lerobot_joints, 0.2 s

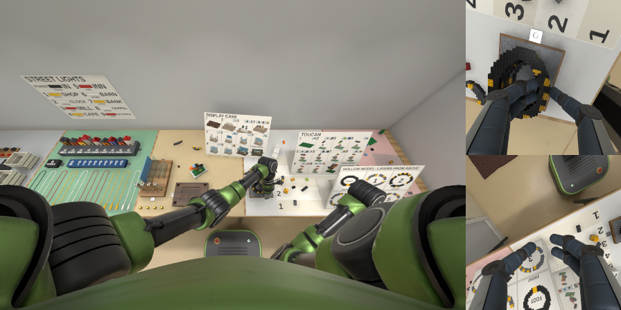R joints 51 -14 131 -34 -94 -129, 224 -498 237, 0 0 -100, 38 93 0, 22, tips 0 -20 146, 12 18 146, -12 19 146. L joints -47 27 52 31 -100 55, 387 -180 64, 5 0 -100, -99 -16 -5, 14, tips 0 16 146, 12 -15 147, -12 -15 147. Torso joints 770. Base. Head 0 59. Camera 100 -2 960, 51 0 -86, 0 -100 0
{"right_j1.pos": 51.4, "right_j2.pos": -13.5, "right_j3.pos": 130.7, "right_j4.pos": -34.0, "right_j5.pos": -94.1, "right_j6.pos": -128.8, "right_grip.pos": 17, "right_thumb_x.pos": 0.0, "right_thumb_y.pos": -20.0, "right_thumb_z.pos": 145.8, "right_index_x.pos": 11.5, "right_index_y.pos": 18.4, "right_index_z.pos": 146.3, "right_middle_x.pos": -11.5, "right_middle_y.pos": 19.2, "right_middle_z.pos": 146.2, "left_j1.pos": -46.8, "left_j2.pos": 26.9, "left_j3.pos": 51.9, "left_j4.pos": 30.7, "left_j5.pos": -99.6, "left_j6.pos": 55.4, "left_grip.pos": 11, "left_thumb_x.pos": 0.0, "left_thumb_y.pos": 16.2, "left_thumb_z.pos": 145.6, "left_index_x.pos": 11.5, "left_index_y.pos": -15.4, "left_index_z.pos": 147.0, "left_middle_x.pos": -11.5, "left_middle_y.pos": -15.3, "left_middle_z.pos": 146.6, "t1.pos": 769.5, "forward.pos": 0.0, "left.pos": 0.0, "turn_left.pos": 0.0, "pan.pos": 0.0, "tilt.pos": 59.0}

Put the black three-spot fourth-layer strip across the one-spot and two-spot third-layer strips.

{"right_j1.pos": 51.4, "right_j2.pos": -13.5, "right_j3.pos": 130.7, "right_j4.pos": -34.0, "right_j5.pos": -94.2, "right_j6.pos": -128.8, "right_grip.pos": 17, "right_thumb_x.pos": 0.0, "right_thumb_y.pos": -20.1, "right_thumb_z.pos": 145.8, "right_index_x.pos": 11.5, "right_index_y.pos": 18.5, "right_index_z.pos": 146.3, "right_middle_x.pos": -11.5, "right_middle_y.pos": 19.3, "right_middle_z.pos": 146.1, "left_j1.pos": -46.8, "left_j2.pos": 27.0, "left_j3.pos": 51.6, "left_j4.pos": 30.7, "left_j5.pos": -99.5, "left_j6.pos": 55.3, "left_grip.pos": 14, "left_thumb_x.pos": 0.0, "left_thumb_y.pos": 18.6, "left_thumb_z.pos": 145.7, "left_index_x.pos": 11.5, "left_index_y.pos": -18.1, "left_index_z.pos": 146.9, "left_middle_x.pos": -11.5, "left_middle_y.pos": -17.9, "left_middle_z.pos": 146.5, "t1.pos": 769.5, "forward.pos": 0.1, "left.pos": -0.1, "turn_left.pos": 0.0, "pan.pos": 0.0, "tilt.pos": 59.0}
